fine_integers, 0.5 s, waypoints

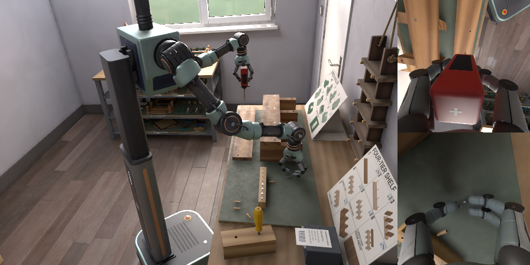R 488 -449 828, 0 0 -100, 42 -91 0, 16, tips 0 -17 130, 12 16 131, -12 15 130. L 647 140 1090, 3 -4 -100, -82 57 -5, 35, tips 0 25 144, 12 -28 147, -12 -27 147. Base. Camera -380 -1300 1784, 37 78 -51, 87 -48 -10
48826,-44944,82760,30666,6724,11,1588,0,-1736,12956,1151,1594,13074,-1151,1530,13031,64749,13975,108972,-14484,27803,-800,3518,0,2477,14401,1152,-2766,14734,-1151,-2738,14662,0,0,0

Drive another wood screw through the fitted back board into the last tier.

48956,-44895,81473,30647,6861,-2,1588,0,-1757,12918,1152,1634,13071,-1152,1558,13045,64705,13960,109099,-14480,27793,-810,2008,0,-810,12815,1151,34,13734,-1152,149,13478,10,19,2
